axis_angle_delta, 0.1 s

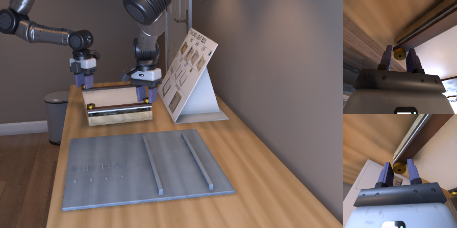R 317 -147 78, 0 0 -100, -76 66 0, 36. L 99 107 78, 0 0 -100, 73 -68 0, 36. Base. Camera 167 -1682 521, 14 94 -31, 99 -16 -3

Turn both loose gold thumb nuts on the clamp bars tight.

right position: 0.0 -0.1 0.0; rotation: -0.32 0.05 -0.95 0.2; gripper: 0.0
left position: 0.1 0.0 0.0; rotation: -0.02 0.02 -1.00 0.1; gripper: 0.0
